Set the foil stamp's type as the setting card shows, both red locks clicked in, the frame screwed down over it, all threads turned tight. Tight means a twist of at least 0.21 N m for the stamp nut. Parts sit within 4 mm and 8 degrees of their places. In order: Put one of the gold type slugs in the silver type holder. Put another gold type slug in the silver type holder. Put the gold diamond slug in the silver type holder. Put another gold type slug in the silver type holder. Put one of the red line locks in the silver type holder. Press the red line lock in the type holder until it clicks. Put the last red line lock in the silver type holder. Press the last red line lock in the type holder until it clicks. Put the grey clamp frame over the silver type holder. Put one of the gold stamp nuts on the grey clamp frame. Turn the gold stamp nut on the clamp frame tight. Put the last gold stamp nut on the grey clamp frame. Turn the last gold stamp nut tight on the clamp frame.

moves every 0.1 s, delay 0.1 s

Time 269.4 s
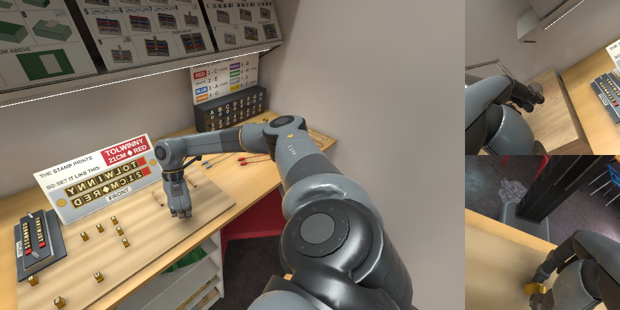C538 R456644361486598517530520407000t517535623i524558625m506545563r486543556e526562347 L362544269500600500577500436096t517513622i529394623m506393625r482393621e381550179 E449538

R500502500
hold
hold
hold
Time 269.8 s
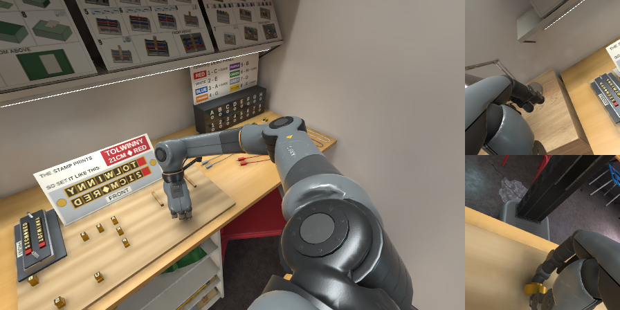C538 R456645361486598517530521407000t517535623i524558625m506545563r486543556e526562347 L362544269500600500577500436096t517513622i529394623m506393625r482393621e381550179 E449538

R500500500
R500501500
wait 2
Rt502510497i499488495
Rt501503499i500496499
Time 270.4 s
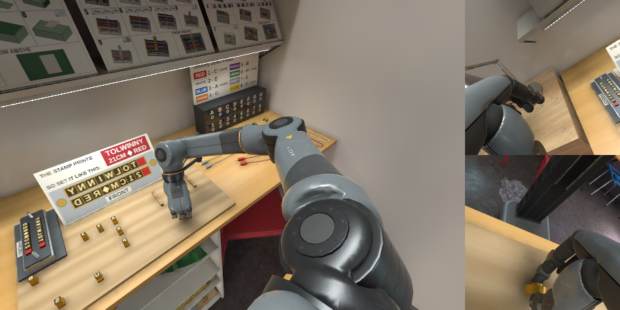C538 R456645361486598517530521407000t517535623i524558625m506545563r486543556e526563347 L362544269500600500577500436096t517513622i529394623m506393625r482393621e381550179 E449538

Rt500499500i500501500
Ri500502500
Rt500499500i500502500
Rt500498500i500502500
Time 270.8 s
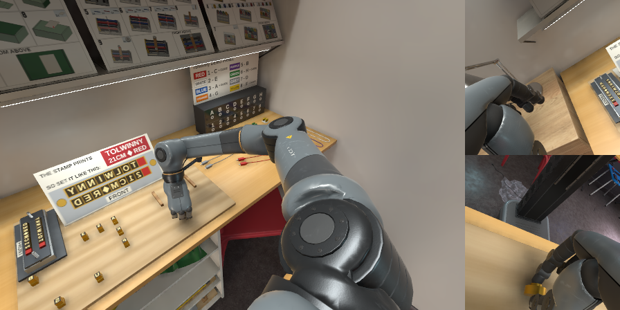C538 R456645361486598517530521407003t516533623i525560625m506545563r486543556e526563347 L362544269500600500577500436096t517513622i529394623m506393625r482393621e381550179 E449538

Rt501494500i501506500m500500502r500499502
Rt501488500i501512500m500499506r500499505
R500500500t501490500i501510500m500498507r500499505
Rm500499507r500499505
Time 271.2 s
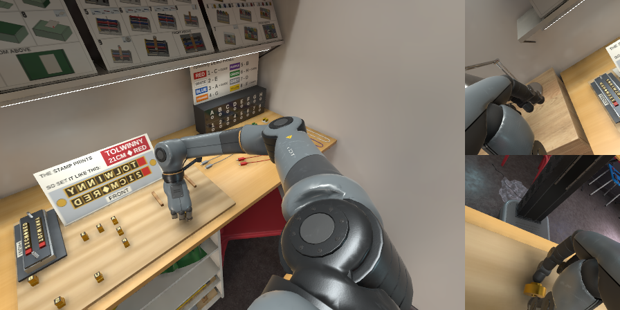C538 R456645361486598517530521407011t517527623i525566625m506544566r487542558e526563347 L362544269500600500577500436096t517513622i529394623m506393625r482393621e381550179 E449538

Rm500500505r500499505
Rm500501504r500499504
Rr500499503
Rr500499502
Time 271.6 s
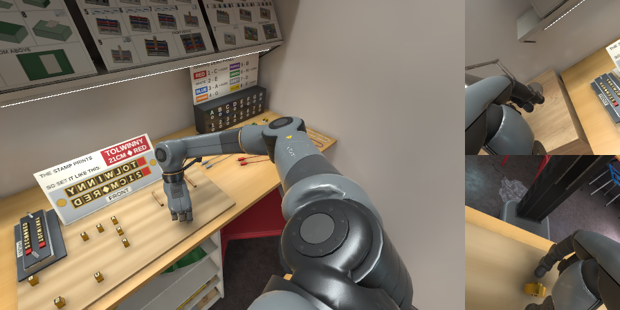C538 R456645361486598517530521407020t517521623i526572625m506543573r487541565e525563347 L362544269500600500577500436096t517513622i529394623m506393625r482393621e381550179 E449538

hold
hold
R500494500
R500487500
R500484500
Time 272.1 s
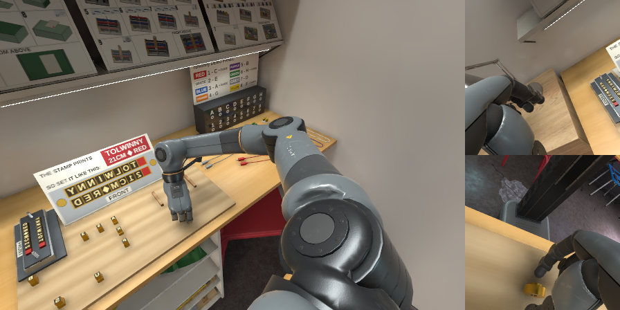C538 R456644361486598517530521407021t517521623i526572625m506544574r487540567e526562347 L362544269500600500577500436096t517513622i529394623m506393625r482393621e381550179 E449538

R500485499499501499500
R499489500500505497500
R497494502501512494500
R495498503501523489500
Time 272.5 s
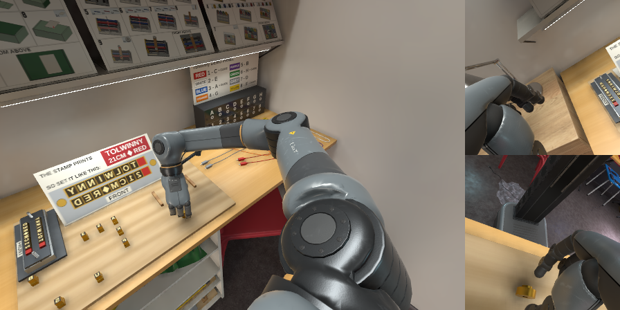C538 R456638361489598517528520406021t517521623i526572625m506544574r487540567e526560348 L362544269500600500577500436096t517513622i529394623m506393625r482393621e381550179 E449538

R494499505500532484500e479501500
R493500506498537481500
R492499507497538481500
R494501508495536483500
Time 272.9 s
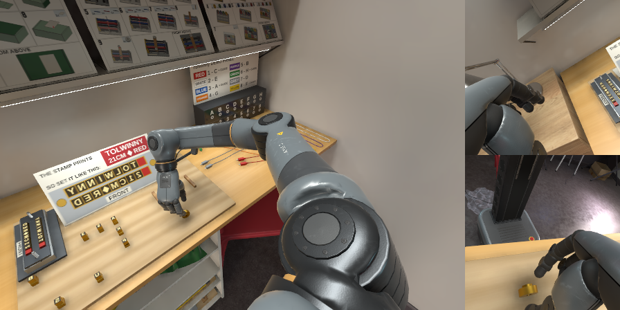C538 R454637363518597515489517402021t517521623i526572625m506544574r487540567e518561347 L362544269500600500577500436096t517513622i529394623m506393625r482393621e381550179 E449538

R495501508493534486500
R496503508492532487500
R496505508491531488500
R497506508489530490500
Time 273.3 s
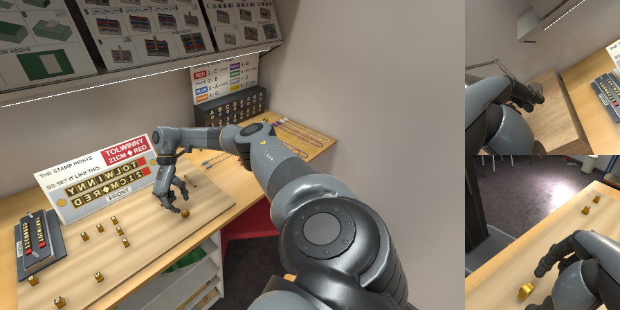C538 R453638366542590488444515419021t517521623i526572625m506544574r487540567e509566345 L362544269500600500577500436096t517513622i529394623m506393625r482393621e381550179 E449538

R498507508489529492500
R499506506491524494500
R500505504493517496500
R500502502496509498500
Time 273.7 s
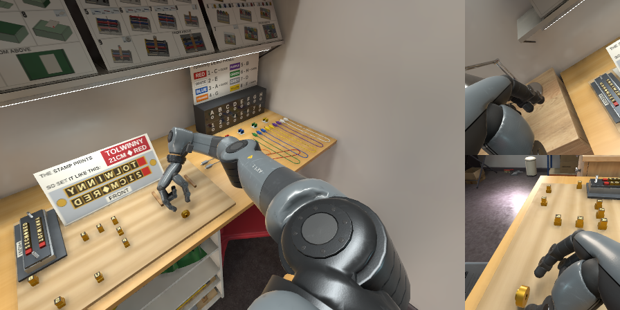C538 R452640368541580455416513447021t517521623i526572625m506544574r487540567e502575341 L362544269500600500577500436096t517513622i529394623m506393625r482393621e381550179 E449538

R500501501
hold
hold
R502504497
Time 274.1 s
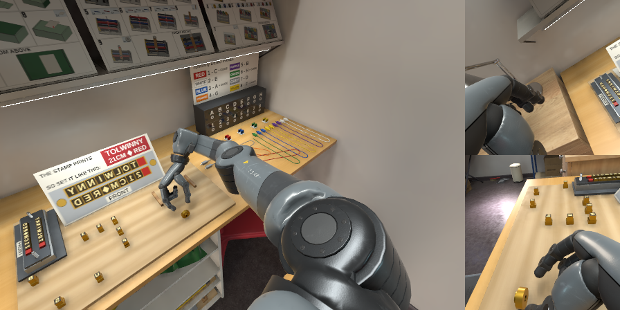C538 R452641368538577449412513453021t517521623i526572625m506544574r487540567e500577339 L362544269500600500577500436096t517513622i529394623m506393625r482393621e381550179 E449538

R504508495
R506510494
R506510493
R506510494
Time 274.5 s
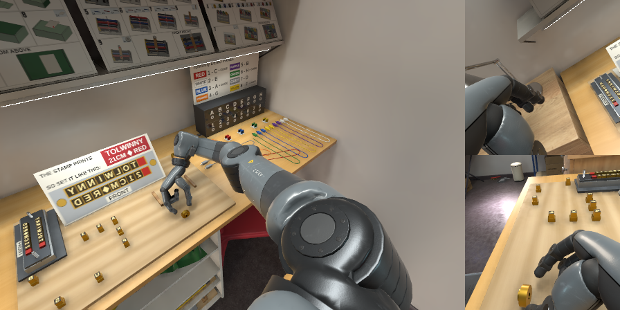C538 R453644366539577450413513453021t517521623i526572625m506544574r487540567e504577341 L362544269500600500577500436096t517513622i529394623m506393625r482393621e381550179 E449538

R504508495
R503506496
R502503497
R501501499
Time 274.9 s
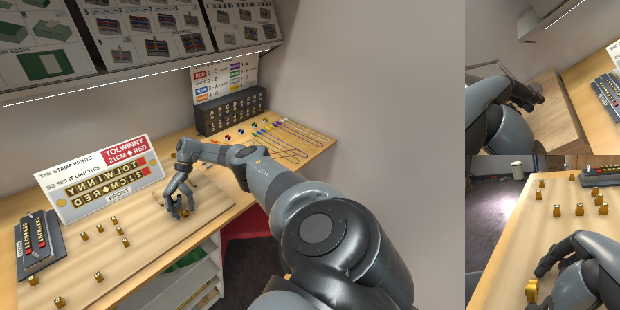C538 R455647364538577450413513453021t517521623i526572625m506544574r487540567e508578341 L362544269500600500577500436096t517513622i529394623m506393625r482393621e381550179 E449538

hold
hold
Rt500502500i500497500
Rt500504500i500495500
hold
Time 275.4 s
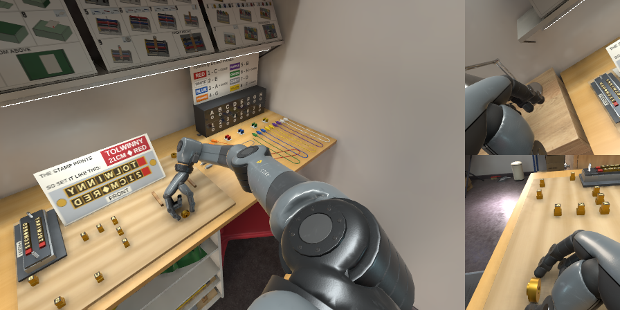C538 R456648364538577450413513453019t517522623i526571625m506544574r487540567e509578341 L362544269500600500577500436096t517513622i529394623m506393625r482393621e381550179 E449538

Rt500503500i500495500
Rt500503500i500495500
Ri500495500
Rt500500501i500500499
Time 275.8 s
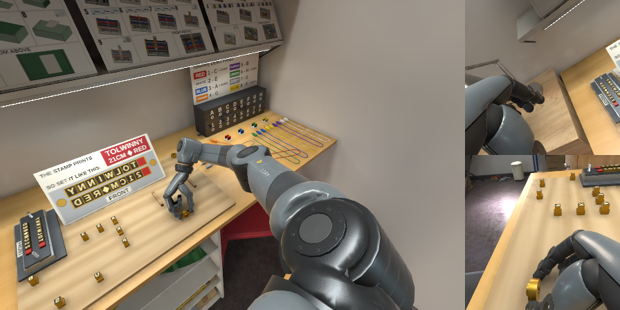C538 R456647364538577450413513453013t517525623i525565625m506544574r487540567e509578341 L362544269500600500577500436096t517513622i529394623m506393625r482393621e381550179 E449538

Rt500504499i499495498r500500499
Rt501510498i499489497m500500497r500500497
Rt501515496i499485496
Rm500500497r500500497
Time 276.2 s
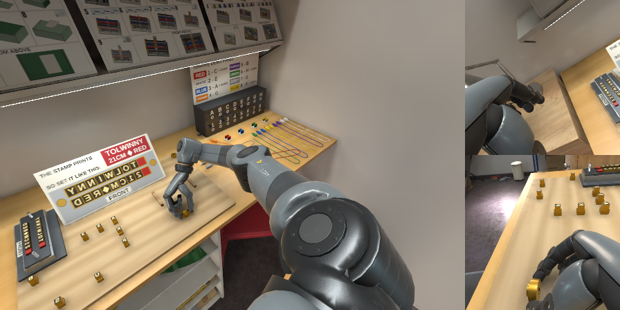C538 R456647364538577450413513453011t517526623i525564625m506544573r487540565e509578341 L362544269500600500577500436096t517513622i529394623m506393625r482393621e381550179 E449538

Rt502516496i499485495m500500497r500500497
Rm500500497r500500497
Rm500500497r500500497
Rt504515496m500500497r500500497
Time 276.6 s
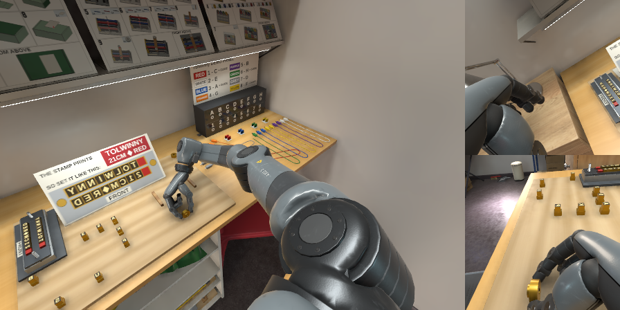C538 R456647364538577450413513453011t515526623i525563625m506544569r487540561e509578341 L362544269500600500577500436096t517513622i529394623m506393625r482393621e381550179 E449538

hold
R500498500m500500497r500501498
R500496499501500501500
R500494499503498502500
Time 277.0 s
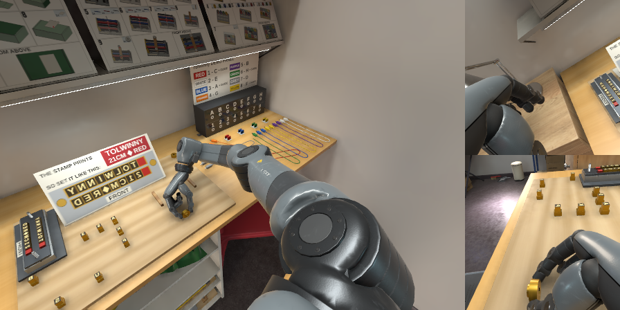C538 R455647364538578450413513453011t516526623i525563625m506544566r487541558e509578341 L362544269500600500577500436096t517513622i529394623m506393625r482393621e381550179 E449538

R501492499504497503500m500501498r500501499
R501491499506496505500
R501492499507495507500
R501492498510493510500r500501499
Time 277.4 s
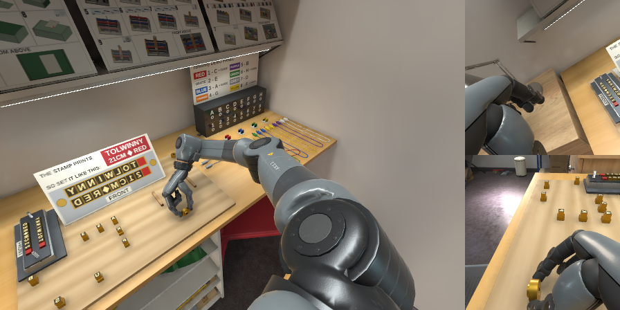C538 R455644364536583458414512450011t516527623i525563625m506545564r487542557e515574344 L362544269500600500577500436096t517513622i529394623m506393625r482393621e381550179 E449538

R501492497514491514500
R502492497517488519500
R503492497519485523500
R503493497518484525500
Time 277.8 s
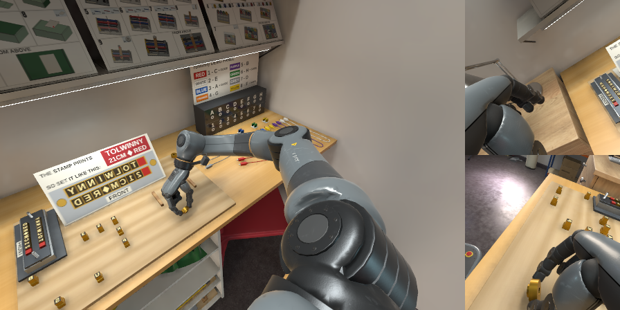C538 R455641364519597484422505438011t516527623i525563625m506545564r486543556e529568346 L362544269500600500577500436096t517513622i529394623m506393625r482393621e381550179 E449538

R503496497517484526500
R504500497516485528500
R504502498514485529500
R504505499512483530500
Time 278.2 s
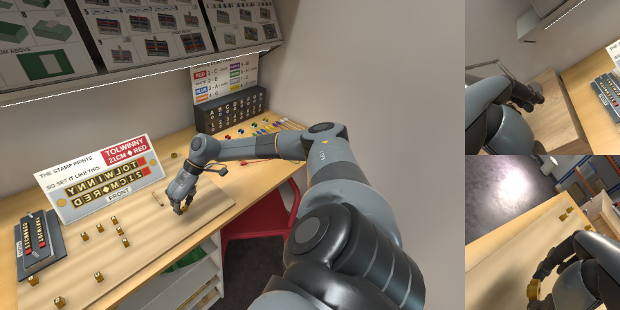C538 R455640364480597511438497421011t516527623i525563625m506545564r486543556e546564343 L362544269500600500577500436096t517513622i529394623m506393625r482393621e381550179 E449538

R504507500511483532500
R504509500509485530500
R503509501507487526500
R502508501504490519500
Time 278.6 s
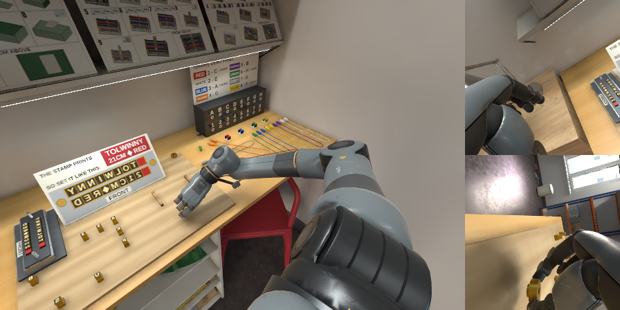C538 R456642364438577516462489408011t516526623i525563625m506545564r486543556e557571337 L362544269500600500577500436096t517513622i529394623m506393625r482393621e381550179 E449538

R501508500502494512500
R500508500501497507500
R500508499500498504500t505515496
R500506500
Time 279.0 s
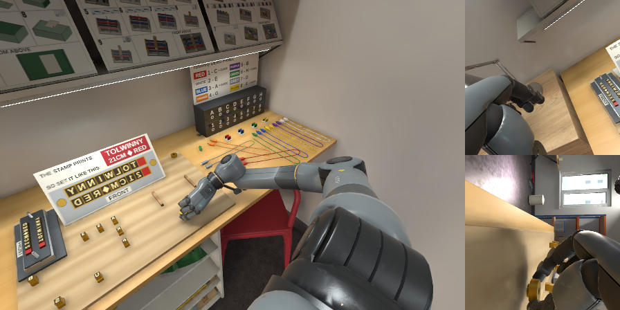C538 R456645364425565512472486405011t516526623i525563625m506545564r486543556e557580334 L362544269500600500577500436096t517513622i529394623m506393625r482393621e381550179 E449538

R500504500
hold
hold
Rt502512497i499488496
Rt501504499i500496499
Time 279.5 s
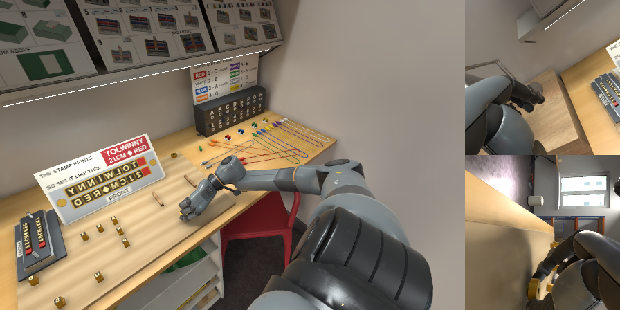C538 R456647364424564512473486405012t517526623i525564625m506545564r486543556e556581333 L362544269500600500577500436096t517513622i529394623m506393625r482393621e381550179 E449538

Rt500499500i500501500
Ri500501500
Rt500498500i500502500
Rt501498500i500502500
Rt501496500i501504500
Rt501495500
Ri500502500
Rt501496500
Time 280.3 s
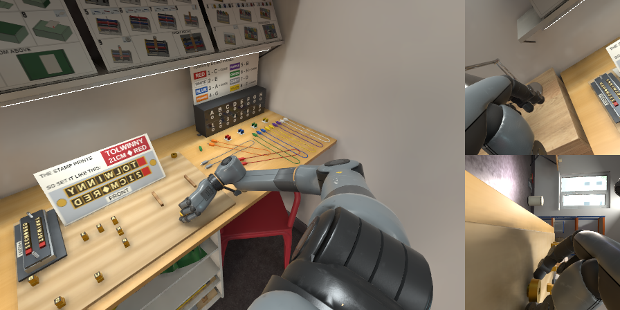C538 R456647364424564512473486405018t517522623i525569625m506545564r486543556e556581334 L362544269500600500577500436096t517513622i529394623m506393625r482393621e381550179 E449538

R500498500
R500487500
R499476500500499499500t500500501i500502500m500500502r500499502
R498478500500495493500t499502501m500499505r500499505
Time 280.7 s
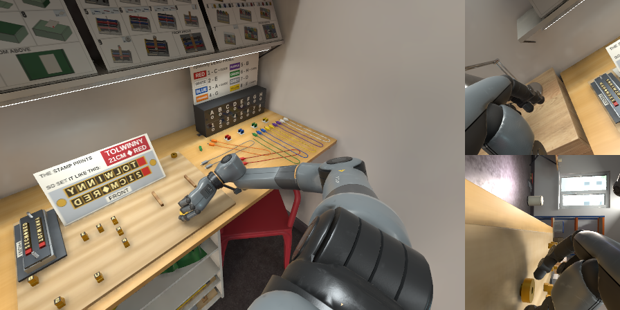C538 R456643364425565512473486405022t518519623i526569625m506545564r486543557e557580333 L362544269500600500577500436096t517513622i529394623m506393625r482393621e381550179 E449538

R497486501499491486500t499503500m500498507r500498506
R493491502499488479500m500499508r500498506
R490492503500485474500r500499505
R488496503502483472500m500500504r500500504
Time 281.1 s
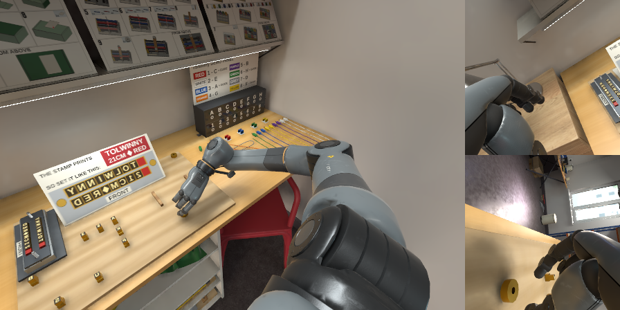C538 R454637364441581501484489402019t517522623i526571625m506543572r487540563e550573340 L362544269500600500577500436096t517513622i529394623m506393625r482393621e381550179 E449538

R488501502504483471500m500500502
R490505500506484471500
R492507499507484473500
R495507499507487478500
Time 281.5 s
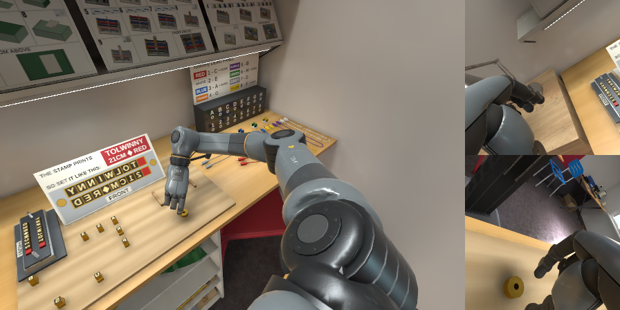C538 R451639364479598495506497400019t517522623i526571625m506543575r487540566e526570346 L362544269500600500577500436096t517513622i529394623m506393625r482393621e381550179 E449538

R497505499506490484500
R499503499503494491500
hold
hold
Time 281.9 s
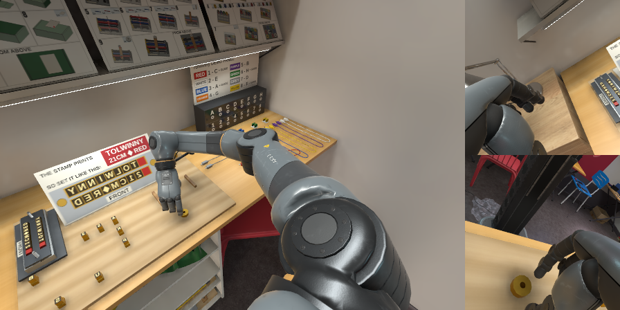C538 R450641364499600500519500402019t517522623i526571625m506543575r487540566e511568345 L362544269500600500577500436096t517513622i529394623m506393625r482393621e381550179 E449538

hold
R505503499t500499500i500501500
R510507498
R509510498
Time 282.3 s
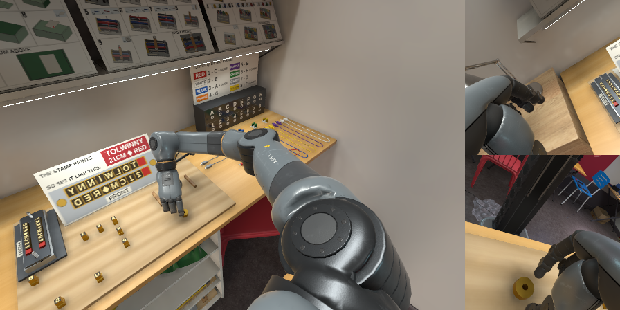C538 R452642364499600500519500402020t517521623i526571625m506543575r487540566e512569345 L362544269500600500577500436096t517513622i529394623m506393625r482393621e381550179 E449538

R505511499
R502509499
R501507500
hold
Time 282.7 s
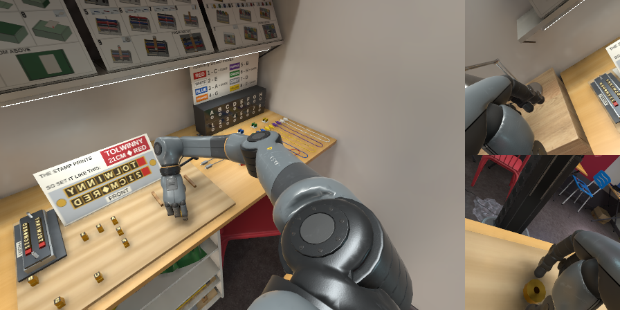C538 R454646363499600500519500402020t517521623i526572625m506543575r487540566e513570345 L362544269500600500577500436096t517513622i529394623m506393625r482393621e381550179 E449538

hold
hold
Rt500504500i500495500
hold
Rt500504500i500495500
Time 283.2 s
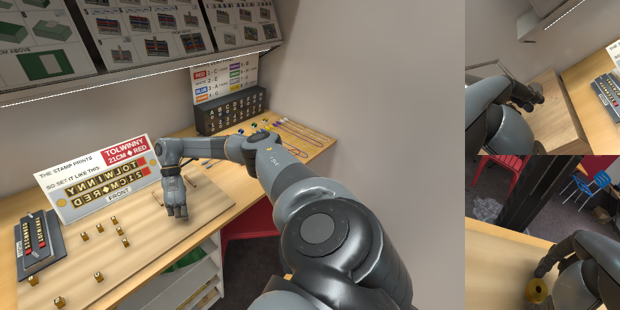C538 R454647364499600500519500402018t517523623i526570625m506543575r487540566e513571345 L362544269500600500577500436096t517513622i529394623m506393625r482393621e381550179 E449538

Rt500503501i500494500
Rt500503501
Rt500499500i500498499
Rt501506498i500494498m500500499r500500499
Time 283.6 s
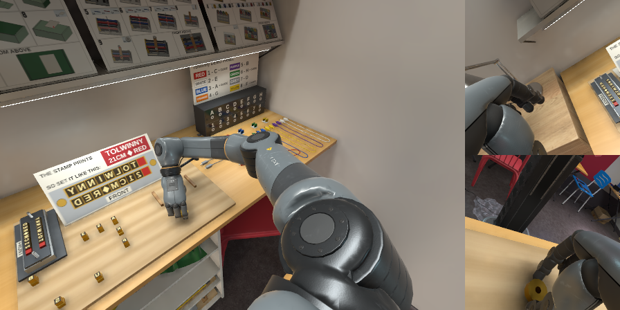C538 R454647364499600500519500402013t517525624i525566626m506543575r487540566e513571345 L362544269500600500577500436096t517513622i529394623m506393625r482393621e381550179 E449538

Rt501512496i499488496m500500497r500500497
Rt502516495i499486495
Rt501515496i499486495m500500497r500500497
Rt501509498i499490497m500500497r500500497
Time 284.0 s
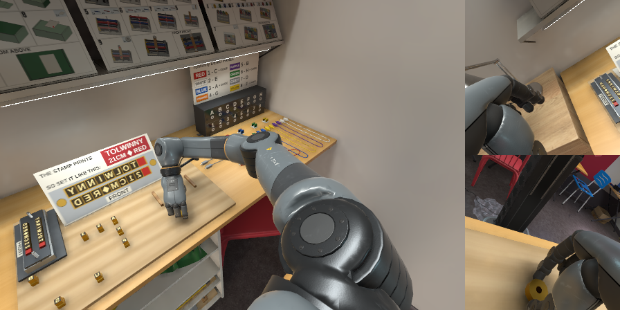C538 R454647364499600500519500402011t516527623i525564624m506544572r487541564e513571345 L362544269500600500577500436096t517513622i529394623m506393625r482393621e381550179 E449538

Rt502505500i500494499m500500497
Rm500500497r500500497
Rm500500497r500500497
Rm500500497
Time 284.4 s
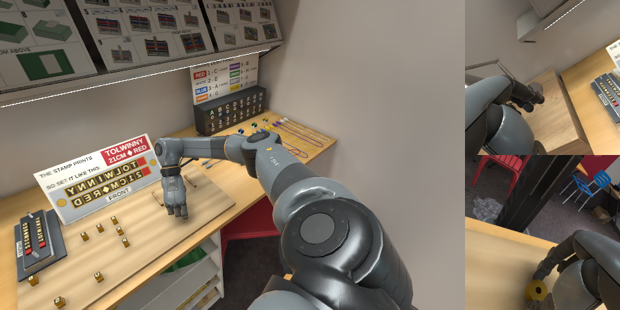C538 R454647364499600500519500402012t517526624i525564625m506544568r487541560e513571345 L362544269500600500577500436096t517513622i529394623m506393625r482393621e381550179 E449538

R500492500
R500478500t501507498m500501498r500501499
R500472500500495500500
R501476499500486500500
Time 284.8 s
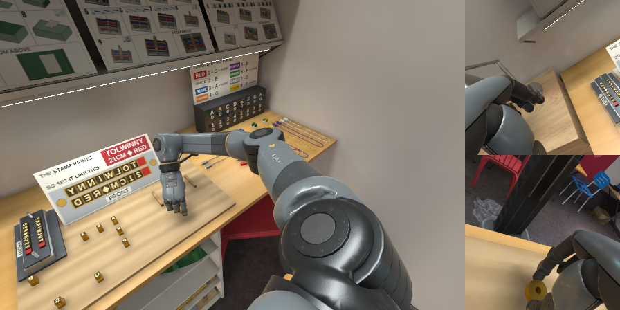C538 R454641364499600500520500402012t517526623i525565625m506544565r487541558e515568345 L362544269500600500577500436096t517513622i529394623m506393625r482393621e381550179 E449538

R501478499500476500500
R502474500500468500500t501507499i499493498m500500499r500501499
R505472501500464499500t501509498i499491497
R509472501500462499500t501510498i499489497r500501499e496471503
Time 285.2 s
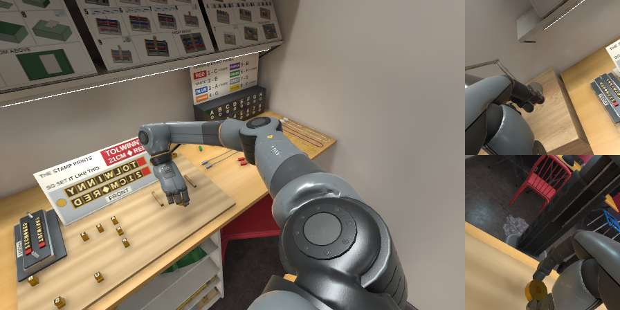C538 R455630363498600500556501417012t517526623i525564625m506545564r487542558e512562346 L362544269500600500577500436096t517513622i529394623m506393625r482393621e381550179 E449538

R514474501500462499500t502512497i499488496e502461503
R520478502500462499500t503514497i499487496e509461502 Le499499500
R524485502500462499500t503515496i499486495e517469501
R528492503500463499500
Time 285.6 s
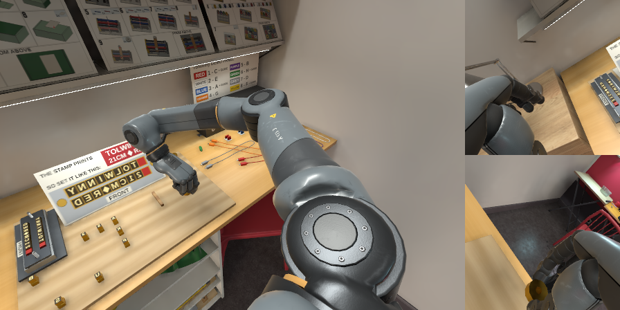C538 R461620364499600500592501461011t516526623i525564625m506545564r486543557e514548348 L362544269500600500577500436096t517513622i529394623m506393625r482393621e381550179 E449538

R529498504500463500500
R529501504500462500500
R525504502500467499500
R517507501500475499500
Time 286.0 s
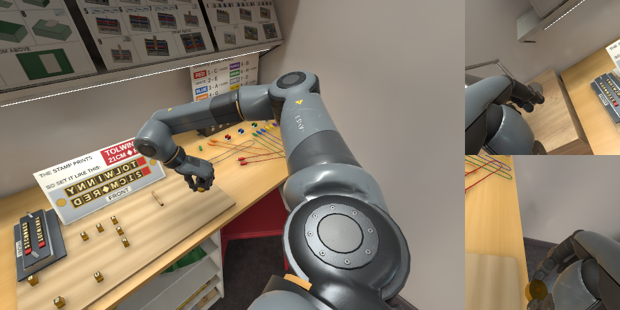C538 R473619365499600499598501517011t516527623i525564625m506545564r486543557e526539347 L362544269500600500577500436096t517513622i529394623m506393625r482393621e381550179 E449538

R509506501500484499500
R503503500500493500500
Rt503512497i499488496r500500499
R500500500t502507499i499493498m500501499
